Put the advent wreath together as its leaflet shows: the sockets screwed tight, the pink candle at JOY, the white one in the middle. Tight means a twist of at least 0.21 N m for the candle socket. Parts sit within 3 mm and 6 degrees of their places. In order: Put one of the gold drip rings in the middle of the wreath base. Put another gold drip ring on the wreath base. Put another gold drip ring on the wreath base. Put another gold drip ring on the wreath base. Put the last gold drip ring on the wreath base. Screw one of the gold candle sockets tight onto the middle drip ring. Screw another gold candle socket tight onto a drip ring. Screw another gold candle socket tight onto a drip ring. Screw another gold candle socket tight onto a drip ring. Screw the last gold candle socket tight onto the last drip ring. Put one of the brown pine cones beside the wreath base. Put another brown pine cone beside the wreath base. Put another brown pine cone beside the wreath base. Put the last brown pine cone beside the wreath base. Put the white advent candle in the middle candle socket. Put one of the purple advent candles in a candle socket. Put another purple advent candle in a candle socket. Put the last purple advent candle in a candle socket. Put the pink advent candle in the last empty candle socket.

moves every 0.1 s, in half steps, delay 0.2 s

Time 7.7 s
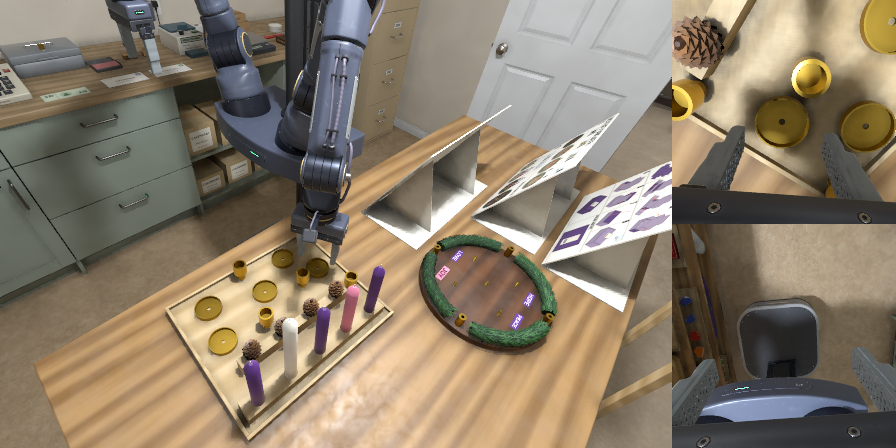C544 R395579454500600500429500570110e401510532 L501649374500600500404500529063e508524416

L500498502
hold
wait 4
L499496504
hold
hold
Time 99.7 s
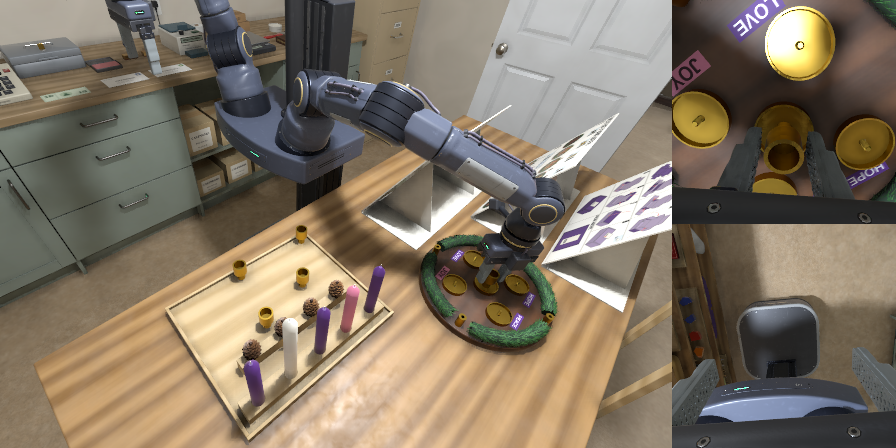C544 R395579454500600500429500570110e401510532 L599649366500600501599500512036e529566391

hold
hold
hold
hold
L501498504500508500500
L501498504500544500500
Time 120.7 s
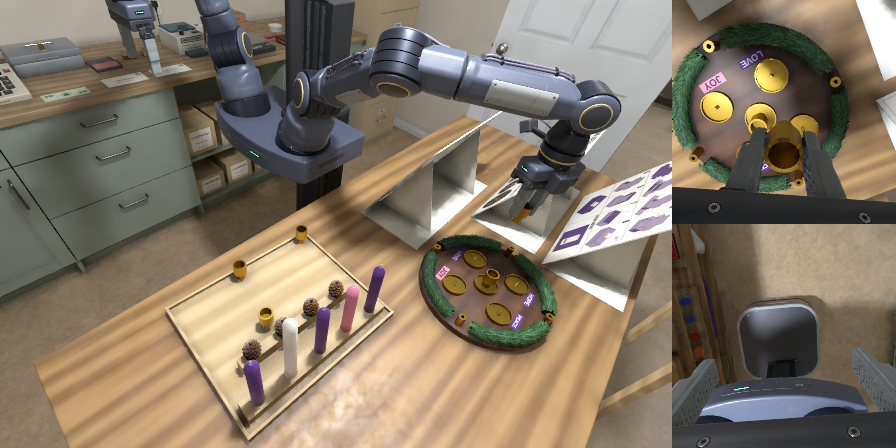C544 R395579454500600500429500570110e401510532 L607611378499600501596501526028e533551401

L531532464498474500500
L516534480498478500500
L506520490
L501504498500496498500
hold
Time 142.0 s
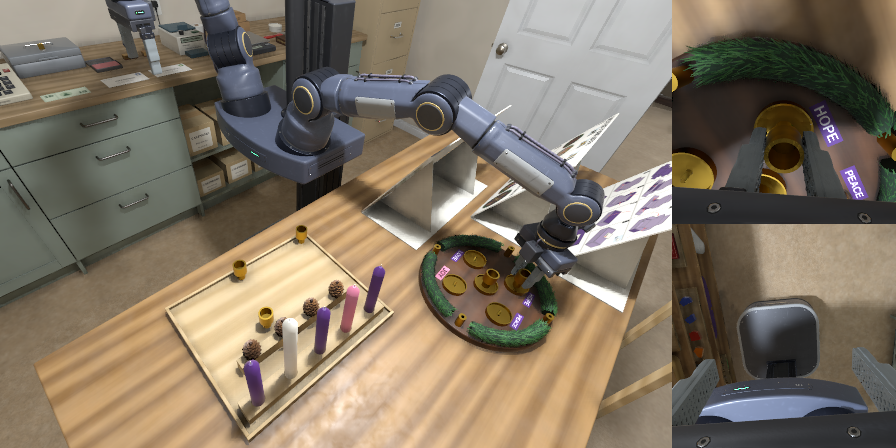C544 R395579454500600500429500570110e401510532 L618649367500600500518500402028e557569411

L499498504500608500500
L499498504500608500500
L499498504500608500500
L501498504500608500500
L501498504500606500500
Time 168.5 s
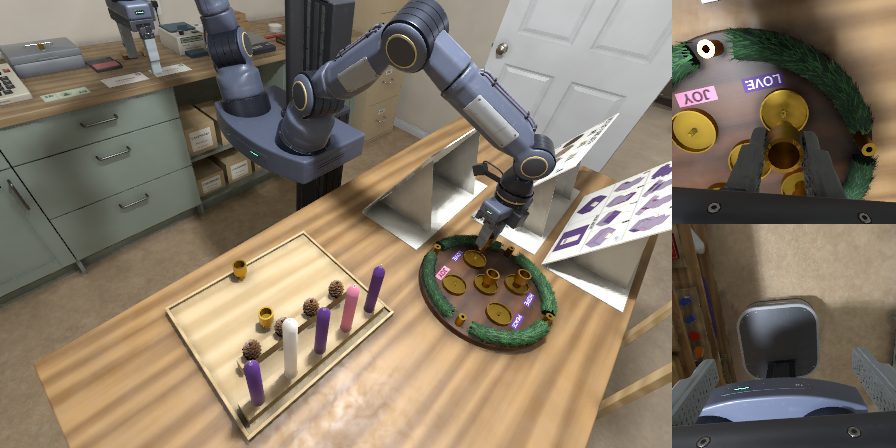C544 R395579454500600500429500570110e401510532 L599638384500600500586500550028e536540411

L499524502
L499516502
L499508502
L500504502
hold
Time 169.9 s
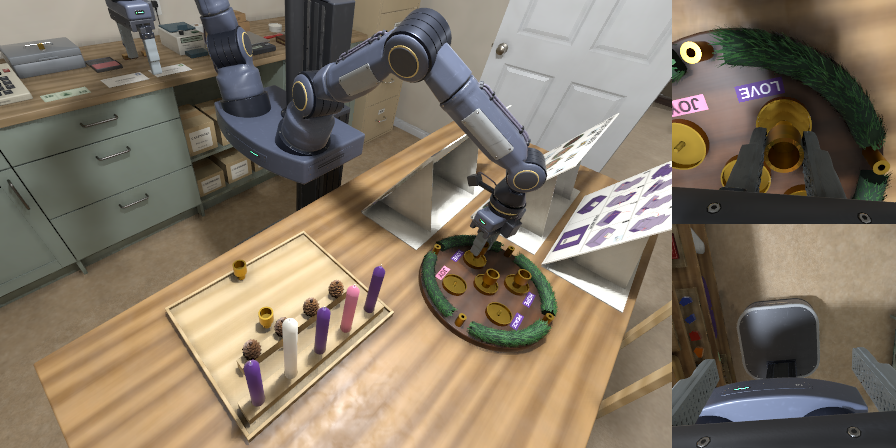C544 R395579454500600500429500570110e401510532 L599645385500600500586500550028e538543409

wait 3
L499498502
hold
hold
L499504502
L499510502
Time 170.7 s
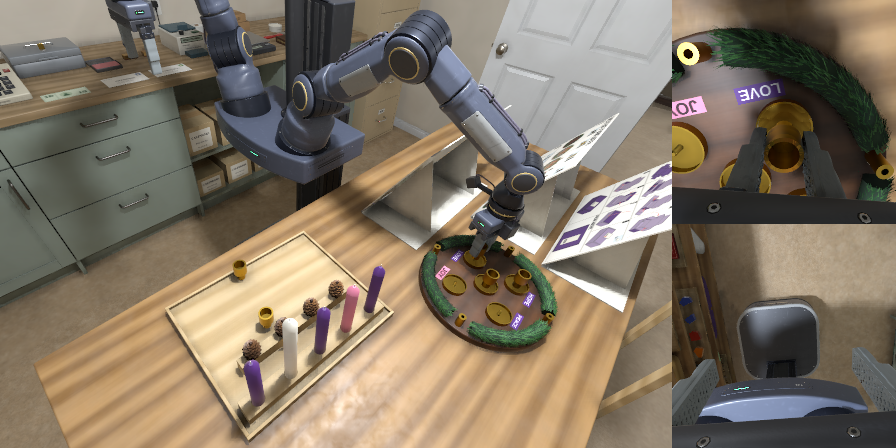C544 R395579454500600500429500570110e401510532 L598647385500600500586500550028e538544409

L499510502
hold
hold
L499502502500544500500
L499502502500588500500
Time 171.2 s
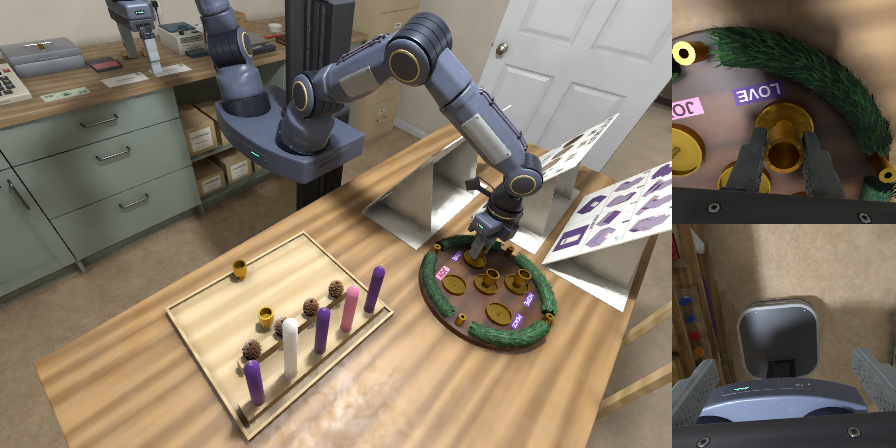C544 R395579454500600500429500570110e401510532 L598648385500600500586500550028e539545409

L499502502500604500500e520492522
L499500502500608500500
L499500502500610500500
L497500503500610500500
L497500503500606500500
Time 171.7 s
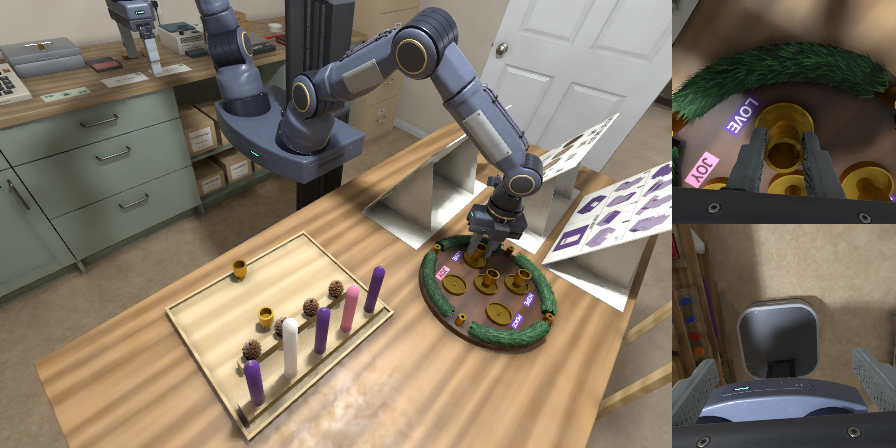C544 R395579454500600500429500570110e401510532 L598648385500600500596500473028e542543413

L497500503500608498500
L497500503500608498500
L497500503500608500500
L497500503500606500500
L497500503500608500500e518498525
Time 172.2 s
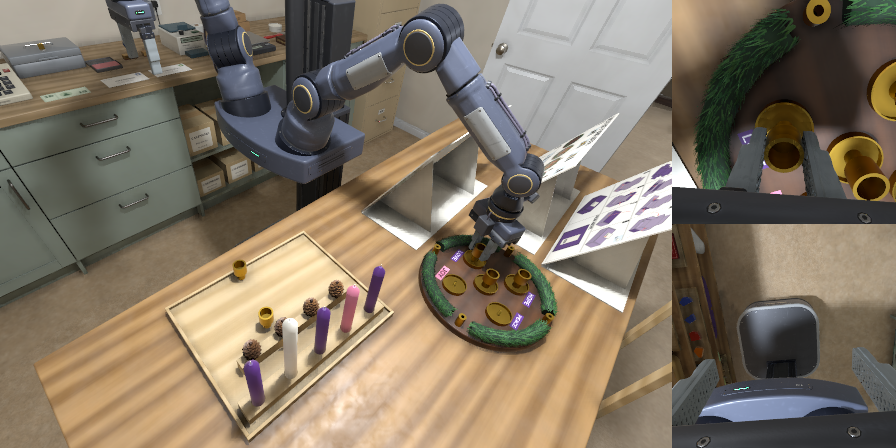C544 R395579454500600500429500570110e401510532 L598648385500600500530500405028e545542417

L497500503500608500500
L497500503500608500500
L497500503500608500500
L497500503500608500500
L497500503500610500500
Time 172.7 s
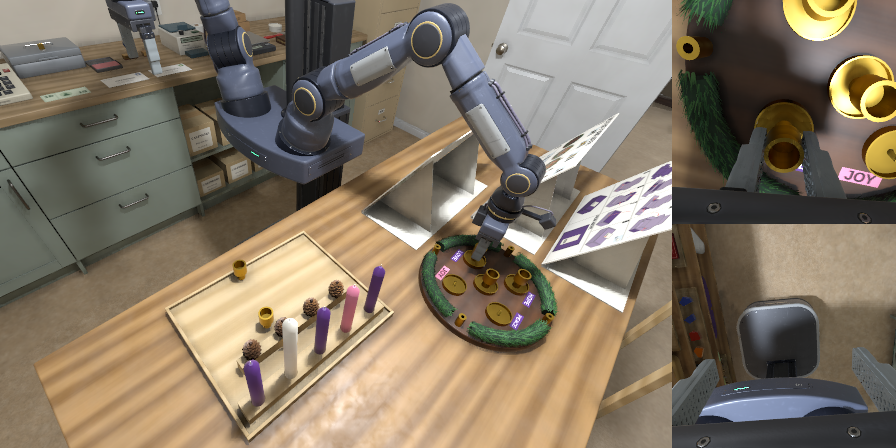C544 R395579454500600500429500570110e401510532 L598648385500600500437500422028e549541422

L497500503500608500500
L497500503498610500500
L497500503498608500500e520504524
L497500503500608500500
L497500503500608500500
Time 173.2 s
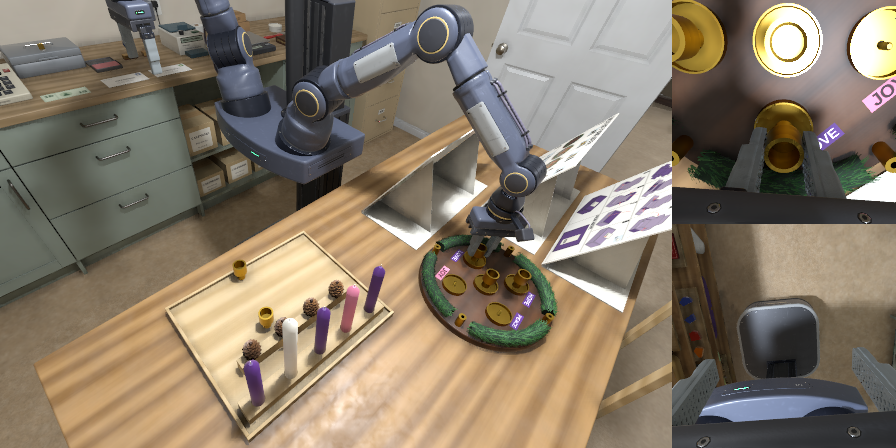C544 R395579454500600500429500570110e401510532 L598648385500600500401500510028e553542427

L497500503498608500500
L499500502498606500500
L499500502500608500500
L499500502500608500500
L499498502498606500500e520510526
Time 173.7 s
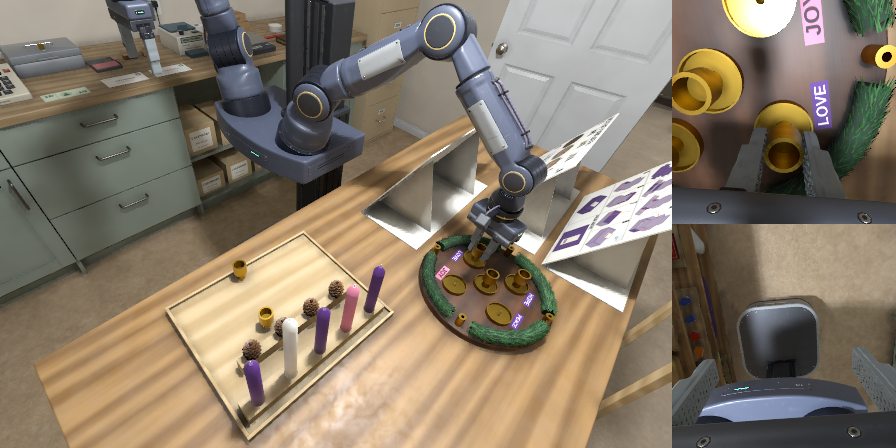C544 R395579454500600500429500570110e401510532 L598649385500600500454500589028e557543432

L499498502498606500500
L499498502500608500500
L499498502500602500500
L499498502498562500500
L499498502498524500500
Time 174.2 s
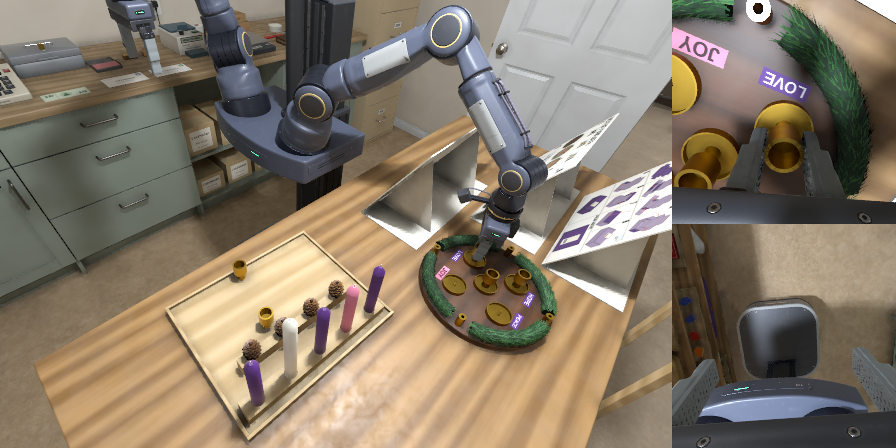C544 R395579454500600500429500570110e401510532 L598649385500600500549500587028e561545438

hold
hold
L499498502500498500510
L499498502500498500508
L499498502498500500500
L499498502
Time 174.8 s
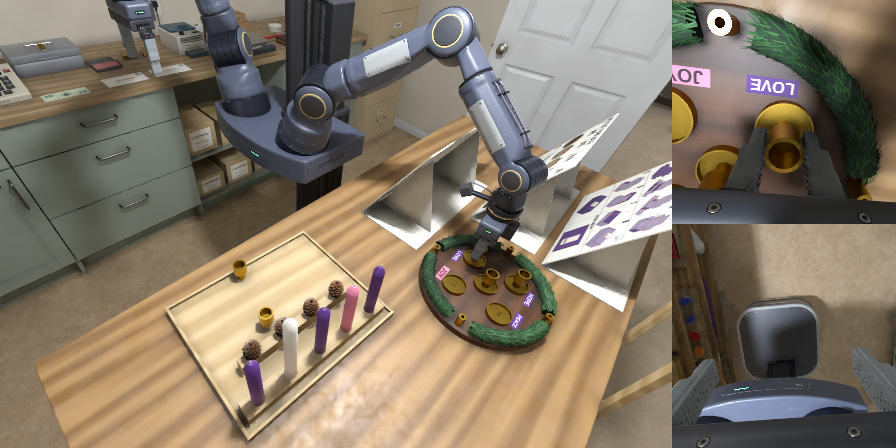C544 R395579454500600500429500570110e401510532 L598649385500600500564500577028e562546439

L499498502500492500500
L499498502500456500500
L500498500500418500500
L500498500500400500500
L500498502500394500500e488494484
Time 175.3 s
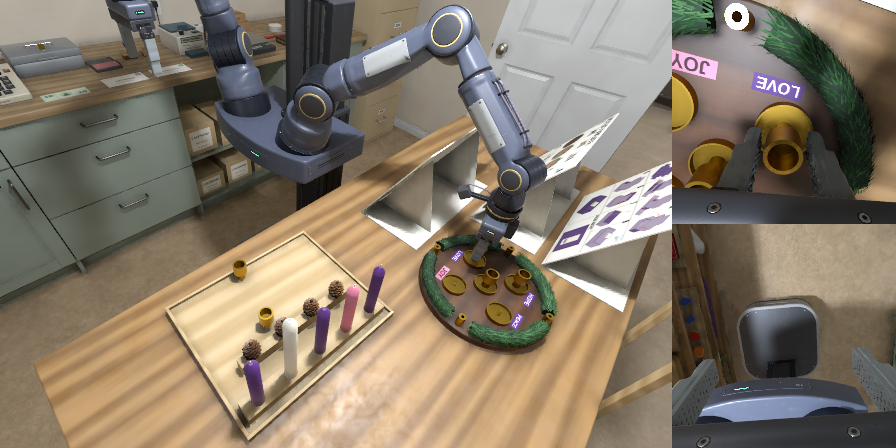C544 R395579454500600500429500570110e401510532 L598649385500600500546500589036e562545439

L499498502500394500500
L499498502500392500500
L498498500500396500500
L500498502500396500500
L500498502500396500500
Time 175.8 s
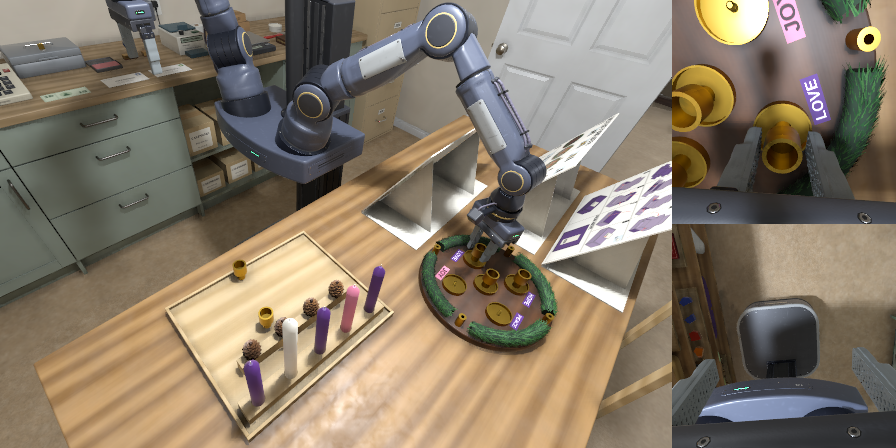C544 R395579454500600500429500570110e401510532 L598649385500600500452500588036e558543434

L500498502500396500500
L499498502500394500500
L499498502500396500500
L499498502498394500500e491500488
L500498502498394500500
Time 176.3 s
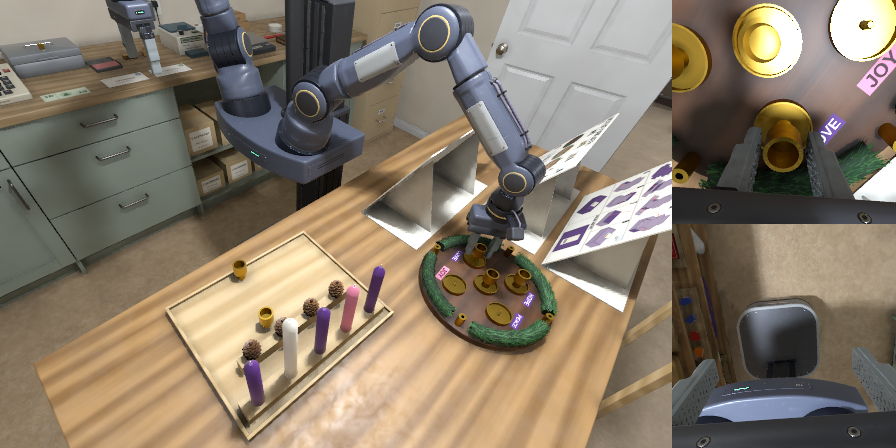C544 R395579454500600500429500570110e401510532 L598649385500600500401500511036e553542428

L500498502500394502500
L498496500500394502500
L499498502500392500500
L499498502500394500500
L499498502500394500500
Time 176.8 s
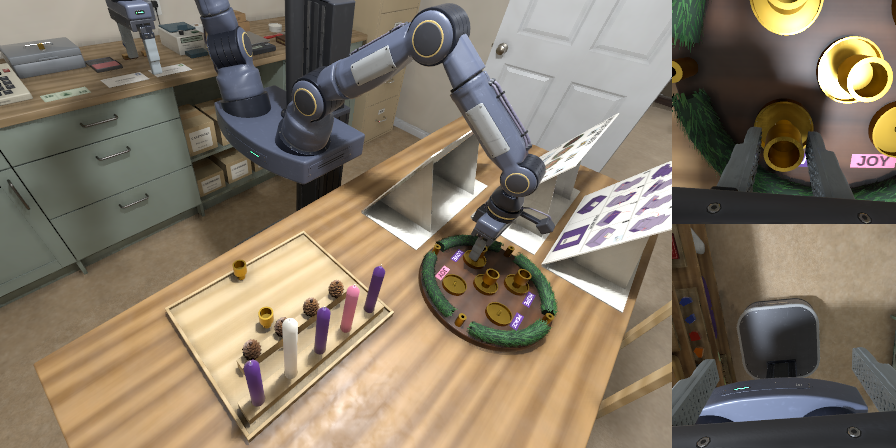C544 R395579454500600500429500570110e401510532 L598648385500600500435500424036e550541423

L499498502500396500500
L499500502500394500500
L500500502500396500500e493504487
L500498502498394500500
L501496504498392500500
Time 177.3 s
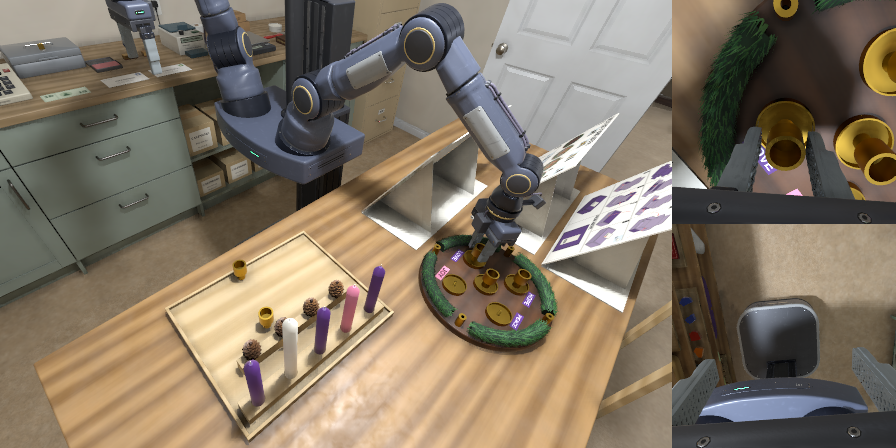C544 R395579454500600500429500570110e401510532 L598649385500600500526500403036e546542418

L499498502500394500500
L499498502500402500500
L500498500500440500500
L500498502500476500500
hold
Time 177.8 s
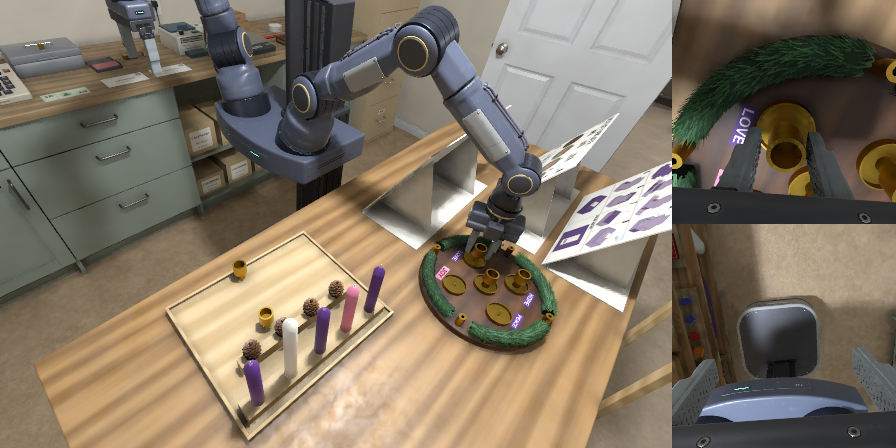C544 R395579454500600500429500570110e401510532 L598648385500600500593500463036e542542414

hold
L499498502500502500488
hold
hold
hold
hold
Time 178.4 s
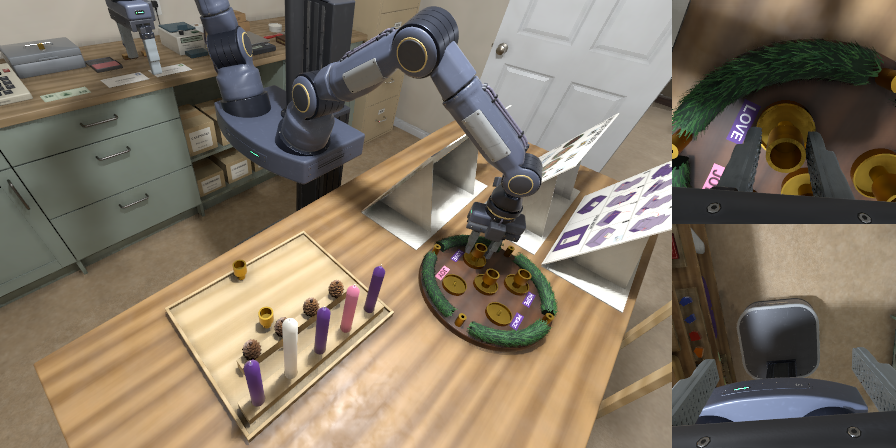C544 R395579454500600500429500570110e401510532 L598648385500600500594500467032e542543413

hold
L499498502500506500495
L499498502500544500500
L499498502500584500500
L499498502500600500500
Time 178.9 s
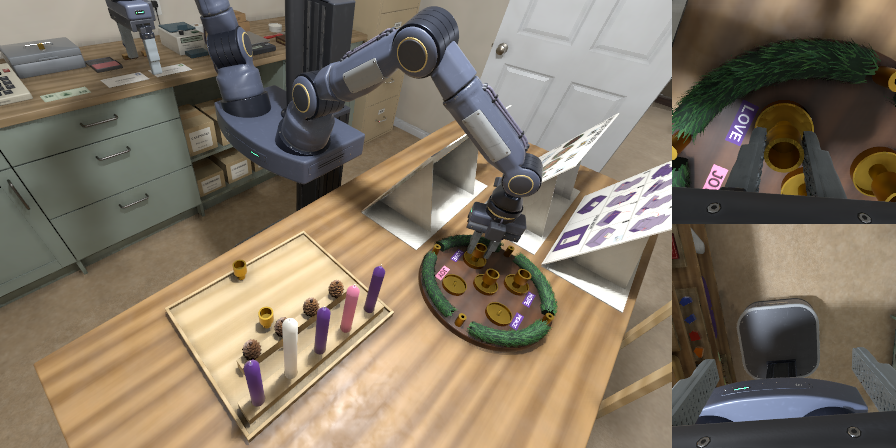C544 R395579454500600500429500570110e401510532 L598648385500600500592500462028e542543413

L499498502500606500500
L499498502500606500500
L499498502500606500500e520498522
L499498502500604500500
L499498502500606500500
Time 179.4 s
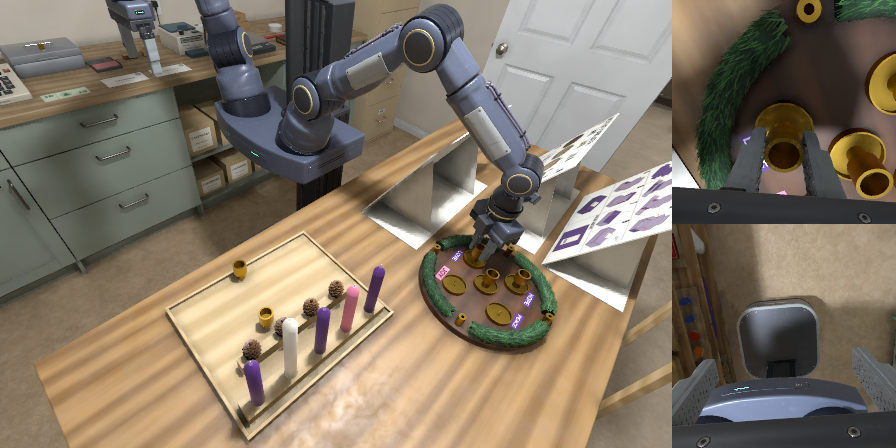C544 R395579454500600500429500570110e401510532 L598648385500600500524500403028e545542417

L499498502500606500500
L499498504500604500500
L499498504500606500500
L499498504500606500500
L499498504500606500500
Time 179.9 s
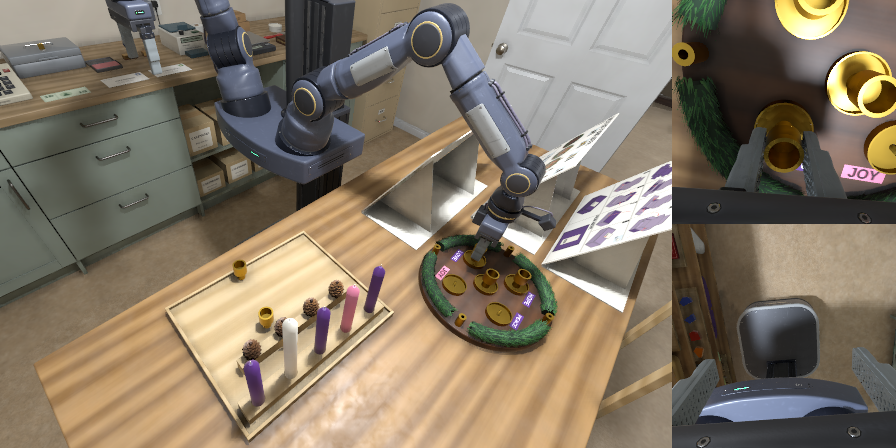C544 R395579454500600500429500570110e401510532 L598648385500600500433500425028e549541422

L499498504500606498500e518502523
L499498504500606498500
L499498504500606500500
L499498504500608500500
L501498504500606500500
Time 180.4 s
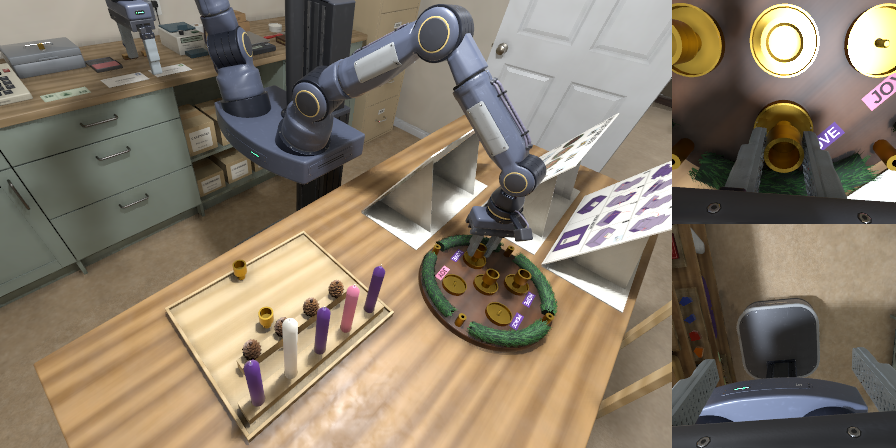C544 R395579454500600500429500570110e401510532 L598649385500600500401500513028e553542428

L501498504500604500500
L501498504500604498500
L501498504500604498500e520508522
L501498504500606498500
L501498504500606498500
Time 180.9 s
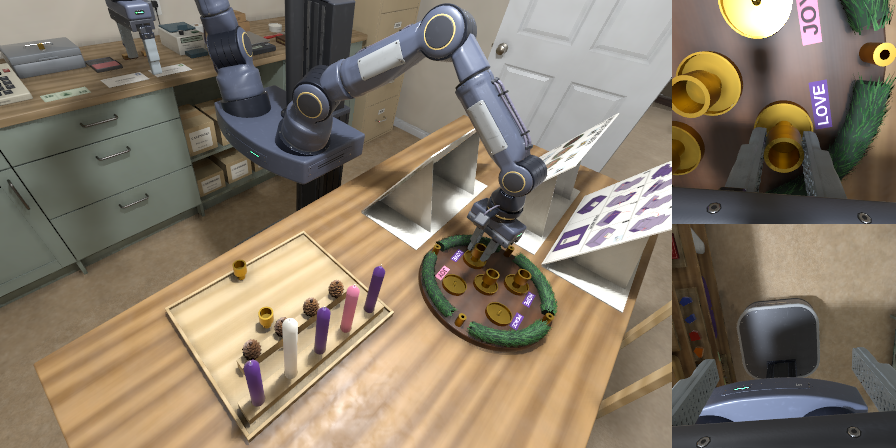C544 R395579454500600500429500570110e401510532 L598649385500600500455500589028e557543432

L501498504500606500500
L501498504500608500500
L501498504498598499500
L501498504498562500500
hold
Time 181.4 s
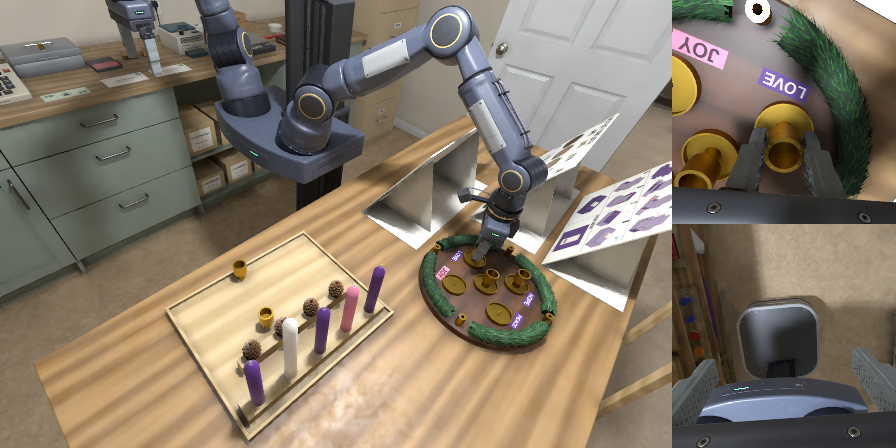C544 R395579454500600500429500570110e401510532 L598649385500600500549500587028e561545438

L500498502500502500500
hold
hold
L501498504500500500510
L501498504500500500508
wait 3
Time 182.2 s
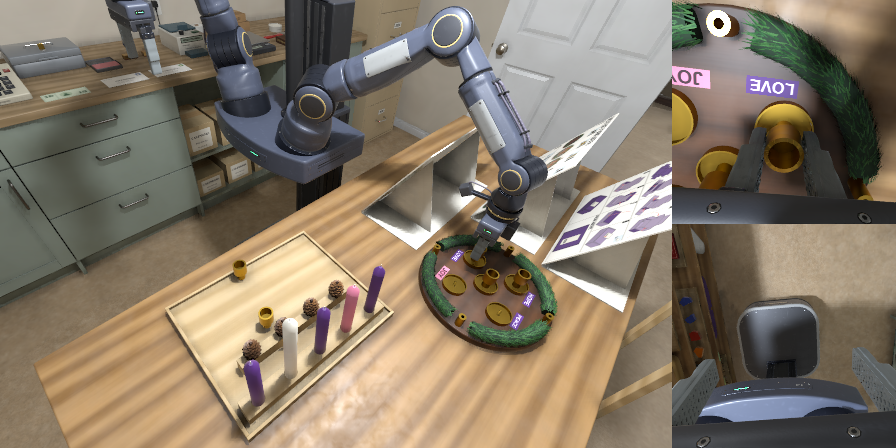C544 R395579454500600500429500570110e401510532 L598649385500600500565500576028e562546439

hold
L498498500500492500500
L498498500500456500500
L500498500498418500500
L500498500500398500500e488494484
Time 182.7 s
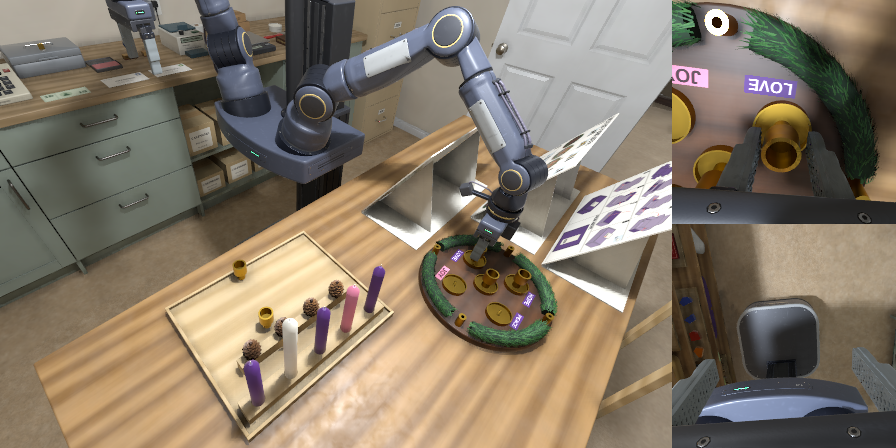C544 R395579454500600500429500570110e401510532 L599649385500600500563500578036e562546439

L499500502500392500500
L499498502500392500500
L499498502500396500500
L499498502500394500500
L500498502500394500500
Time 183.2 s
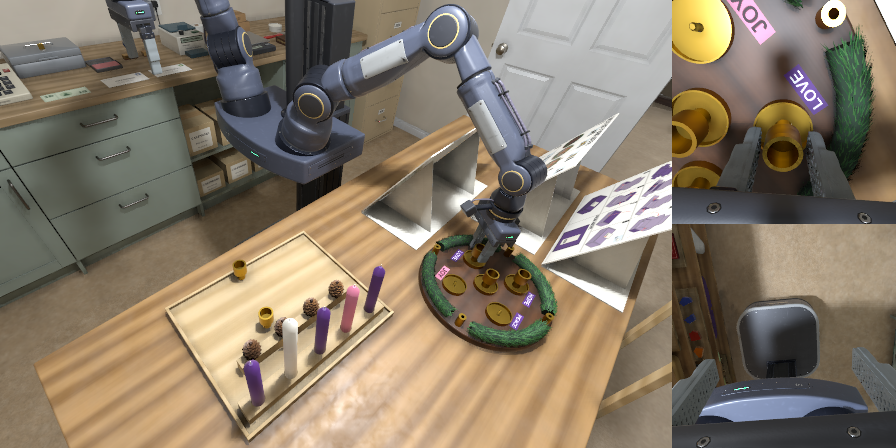C544 R395579454500600500429500570110e401510532 L599649385500600500481500598036e559544435

L500498502500392500500
L500498502500394500500
L499498502500394500500e491498486
L499498502500396500500
L499498502500396502500
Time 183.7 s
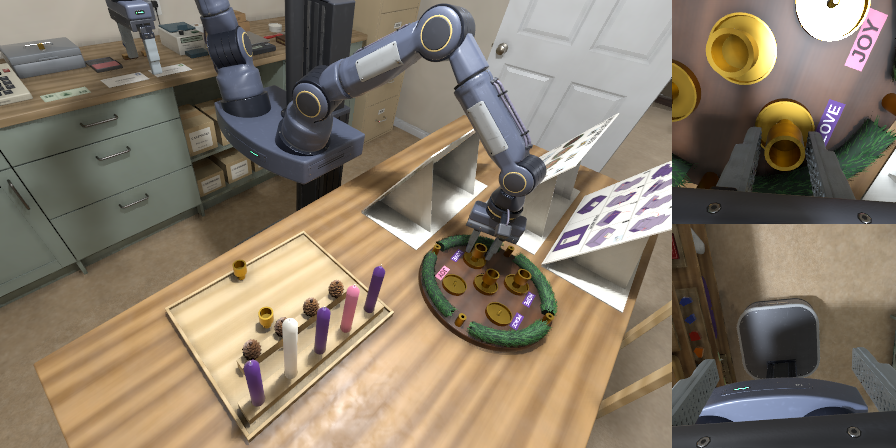C544 R395579454500600500429500570110e401510532 L599649385500600500408500538036e554542429

L498498500498394500500
L500498502500394500500
L499498502500394500500
L500498502500392500500
L499498502498396500500
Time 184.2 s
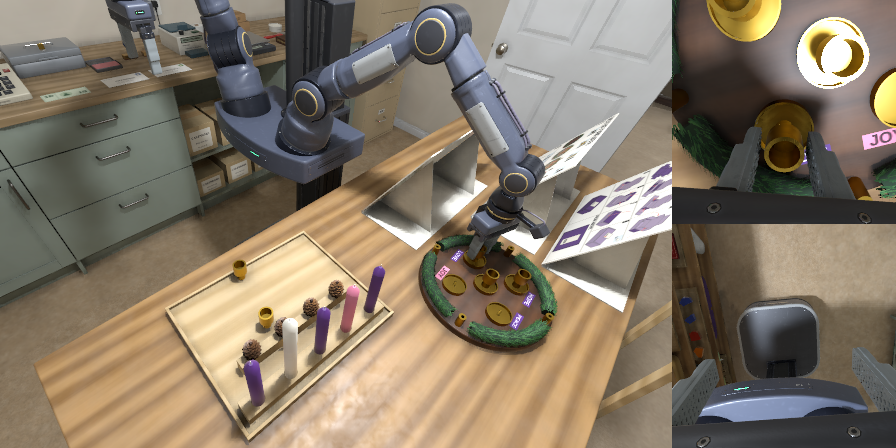C544 R395579454500600500429500570110e401510532 L599649385500600500416500446036e551541424

L499498502498394500500
L499498502500394500500
L500498502500396502500e492506485
L500500502500392502500
L500500502500392500500
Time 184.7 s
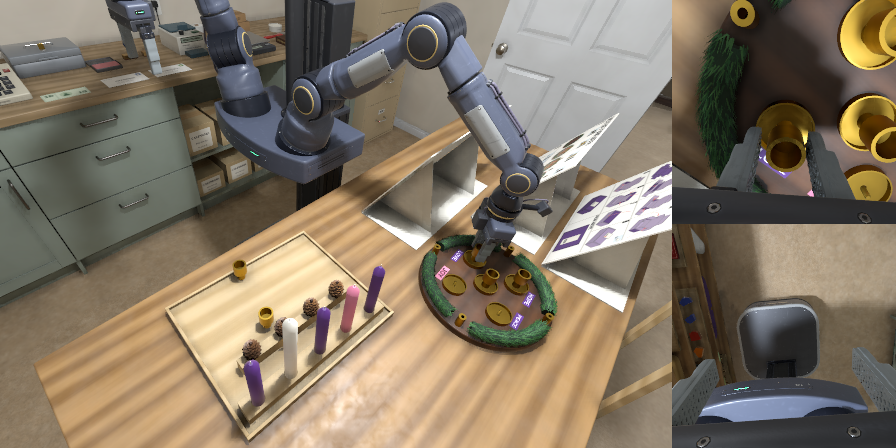C544 R395579454500600500429500570110e401510532 L598649385500600500497500400036e547541419

L498498500500396500500
L499498502500394500500
L500498502500404500500
L500498502500438500500
L500498502500476500500
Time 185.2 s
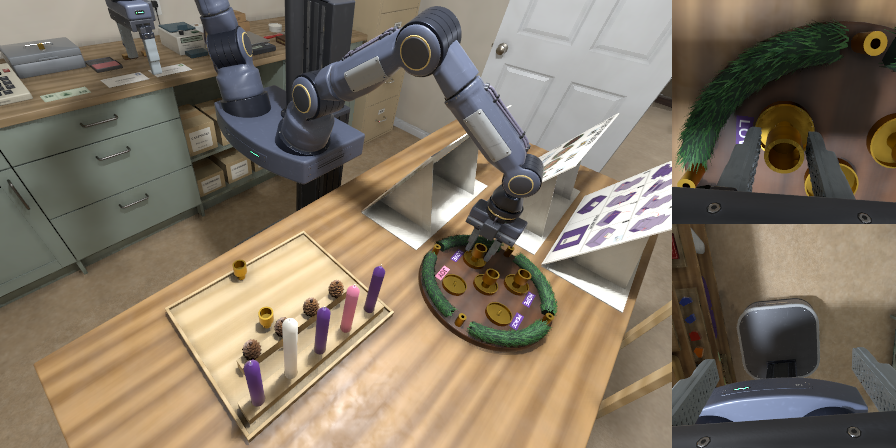C544 R395579454500600500429500570110e401510532 L598649385500600500582500442036e543543414

hold
hold
L499498502500500500487
hold
hold
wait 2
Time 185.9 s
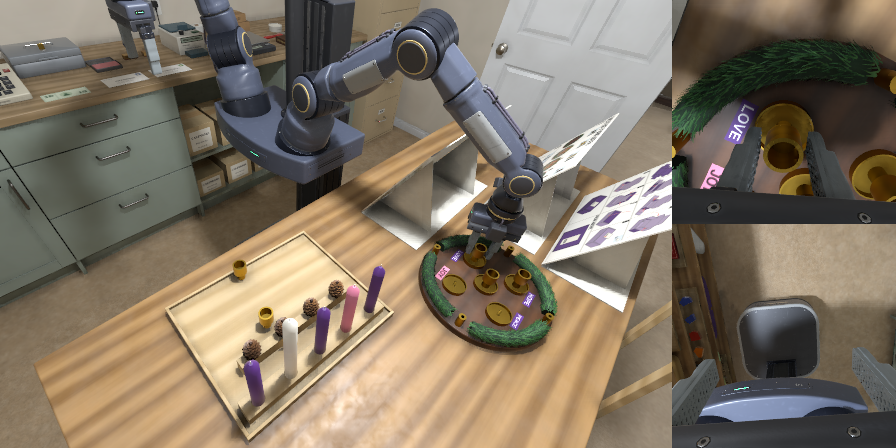C544 R395579454500600500429500570110e401510532 L598649385500600500594500467036e542543413

hold
L500498502500508498500
L500498502500544498500
L500498502498582500500
L500498502498602500500e518494523
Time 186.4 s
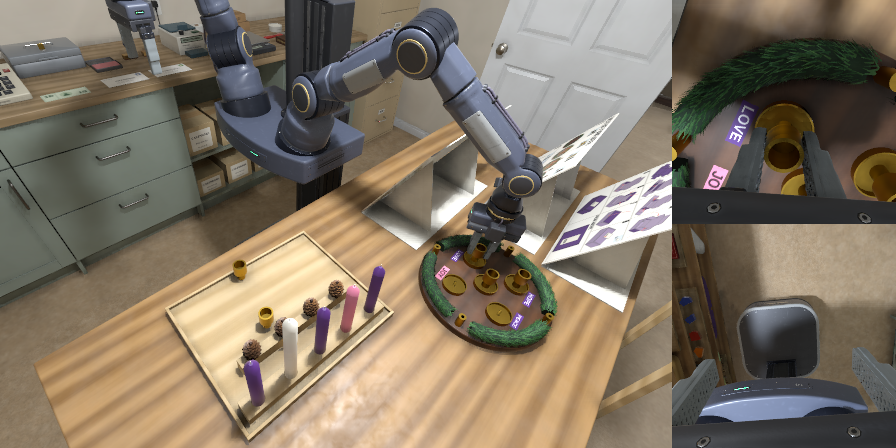C544 R395579454500600500429500570110e401510532 L598649385500600500592500461028e542543413

L500498502500606498500
L500498502500606498500
L500498502498604500500
L500498502498606500500
L501498504500608500500
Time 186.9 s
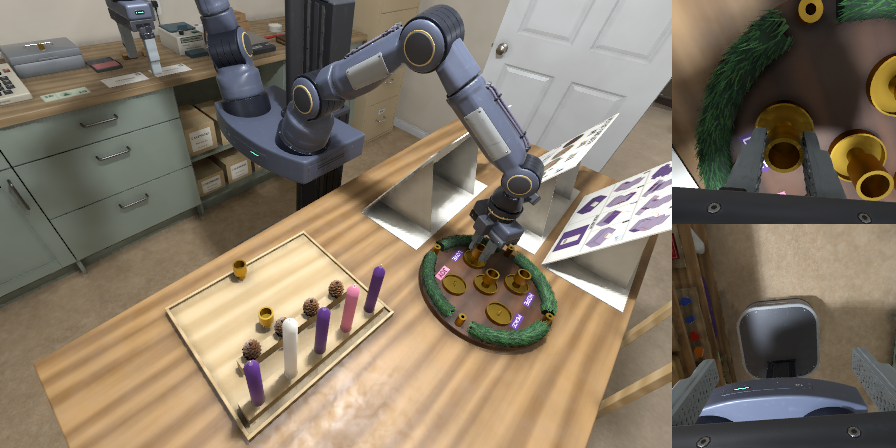C544 R395579454500600500429500570110e401510532 L598649385500600500525500403028e546542417

L501498504500606498500e518498523
L499498504500604498500
L499498504500606500500
L499498504500604500500
L501498504500606500500
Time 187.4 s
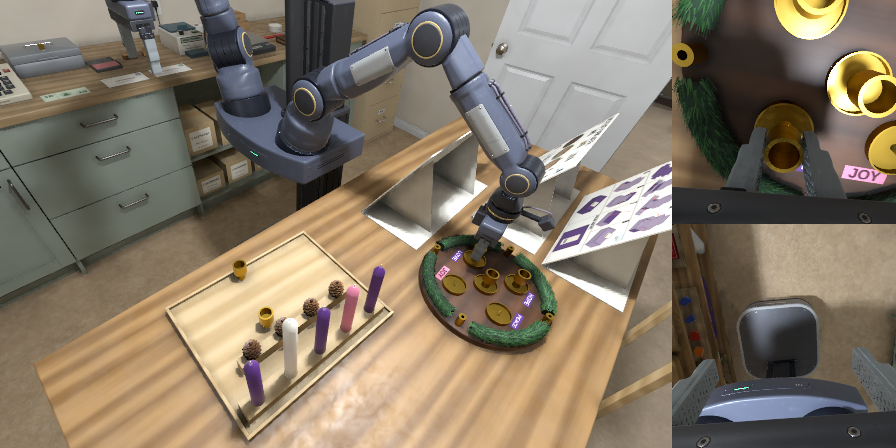C544 R395579454500600500429500570110e401510532 L598649385500600500433500426028e550542423

L501498504500608500500
L501498504500608500500
L501498504500604500500
L501500504500604500500e520506524
L501500504500604500500
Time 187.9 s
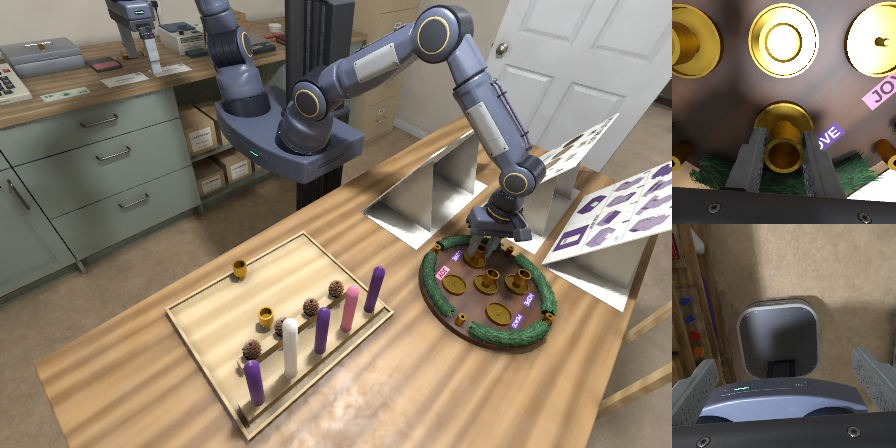C544 R395579454500600500429500570110e401510532 L598649385500600500401500514028e553542427

L501500504500608500500
L501500504500604500500
L501500504500606498500
L501500504500606498500
L501500504500606500500
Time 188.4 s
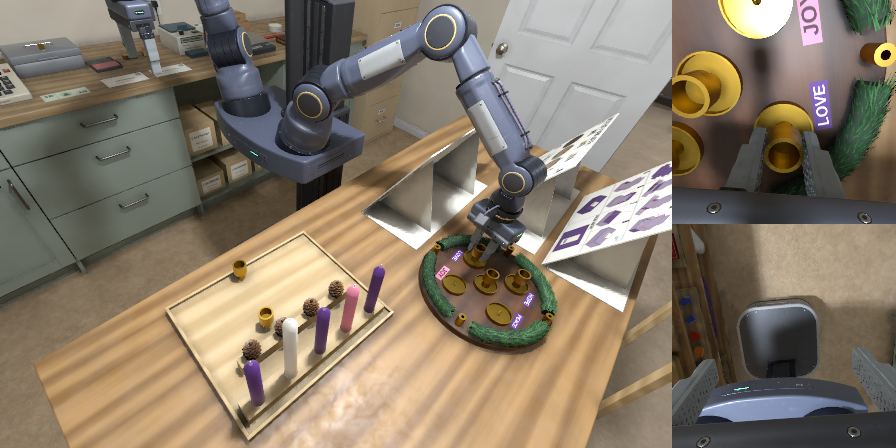C544 R395579454500600500429500570110e401510532 L598649385500600500455500590028e558543433

L501500504500604500500
L501500504500604500500e520514524
L501500504500598500500
L501498504498562500500
hold
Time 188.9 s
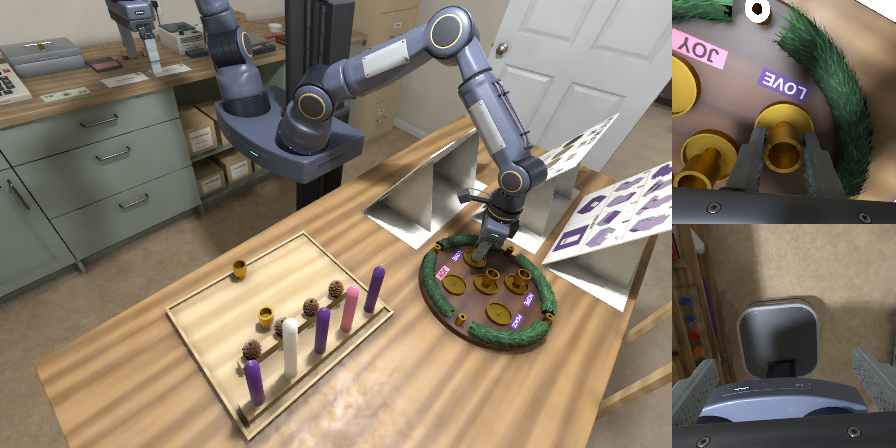C544 R395579454500600500429500570110e401510532 L598649385500600500549500587028e562546438

hold
hold
L500498502500500500510
L500498502500500500508
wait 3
L499500502
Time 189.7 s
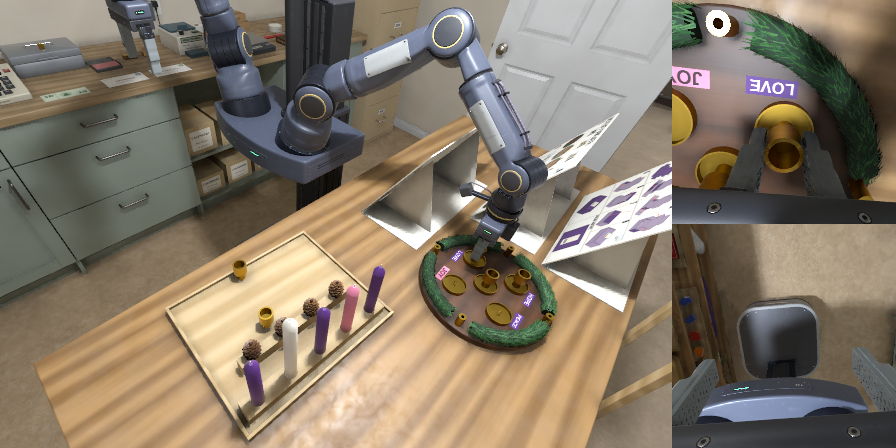C544 R395579454500600500429500570110e401510532 L598649385500600500565500576031e563547440

L499500502500476500500
L499500502500434500500
L498498500500404500500
L498496500500396500500
L500498502500394500500
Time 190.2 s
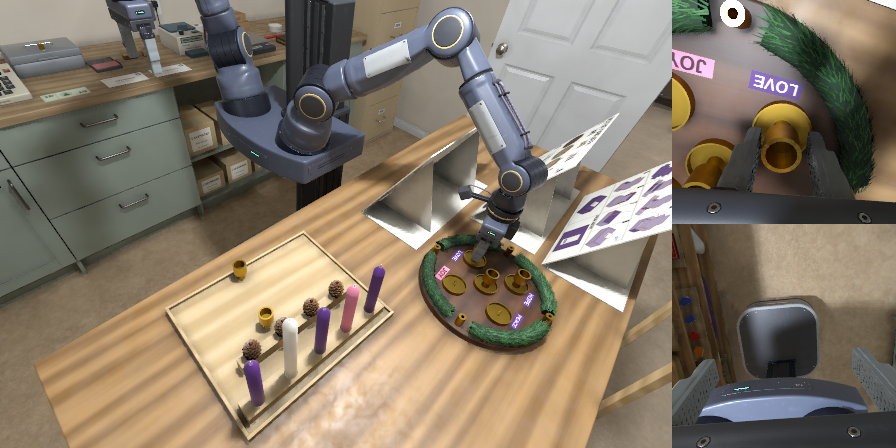C544 R395579454500600500429500570110e401510532 L599649385500600500546500589036e562546438

L500498502500394500500
L499498502500396500500
L499498502500394500500
L499498502500394500500e489496486
L500498500500394500500
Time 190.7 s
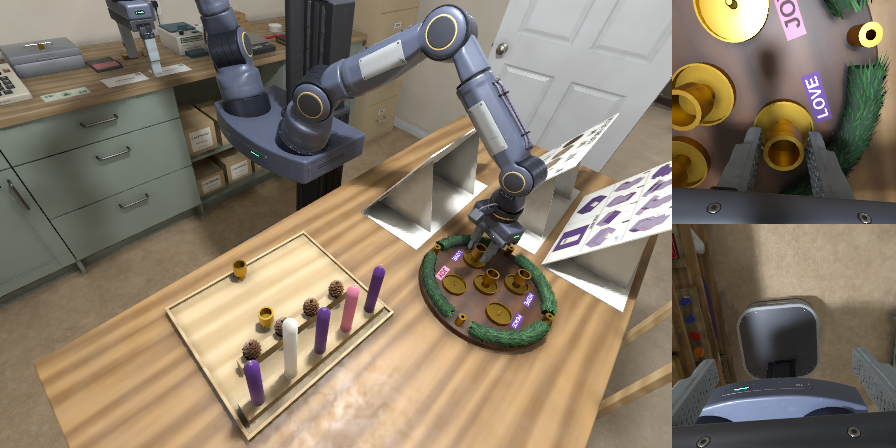C544 R395579454500600500429500570110e401510532 L599649385500600500453500588036e558543433

L499498502500394500500
L499498502500396500500
L499498502500396500500
L500498502500394500500
L500498502500396500500
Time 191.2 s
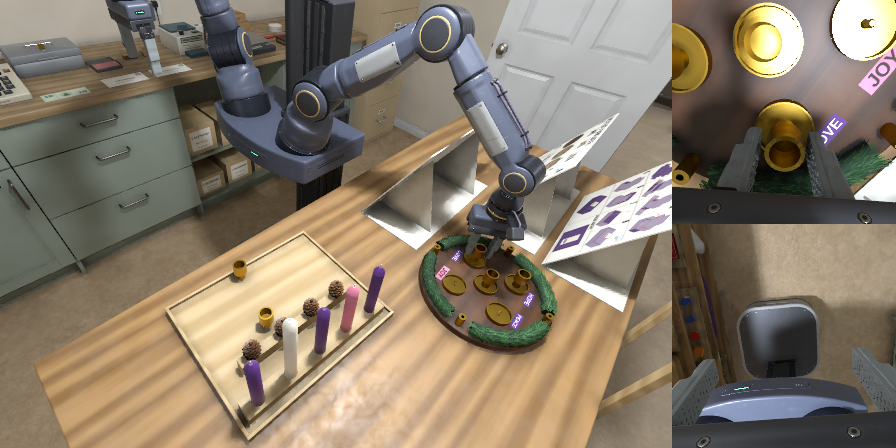C544 R395579454500600500429500570110e401510532 L598649385500600500401500511036e554542428

L498498500498396500500
L498498500498392500500
L500498502500396500500e491502486
L500498502500396502500
L499500504500396502500
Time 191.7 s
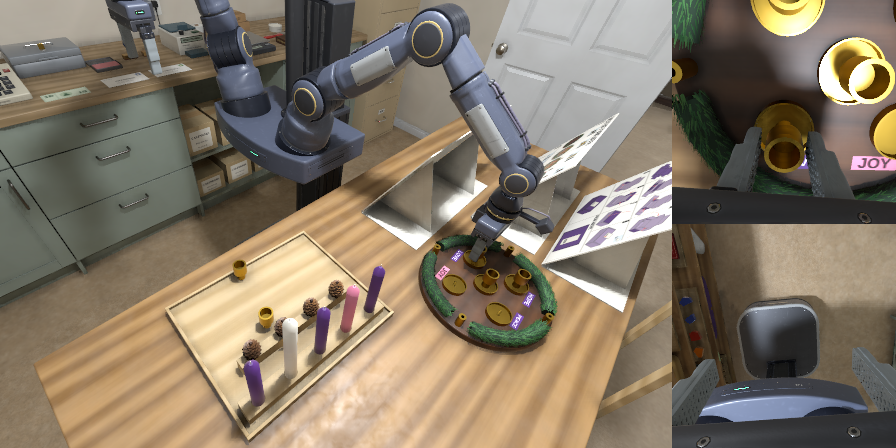C544 R395579454500600500429500570110e401510532 L598649385500600500436500423036e549541422

L499498502500394500500
L499498502500394500500
L499498502500394500500
L500498502500394500500
L500498502500396500500
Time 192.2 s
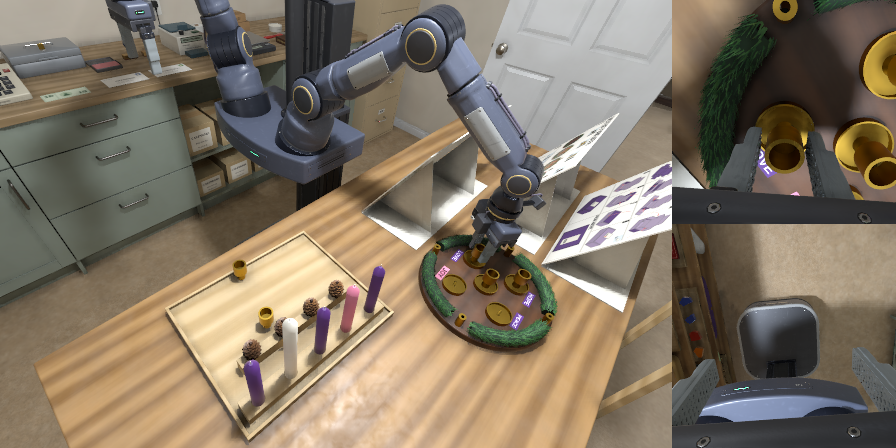C544 R395579454500600500429500570110e401510532 L598649385500600500527500404036e546542418

L500498502498394500500
L499500502498416500500e494502491
L499500502500460500500
hold
L500498502
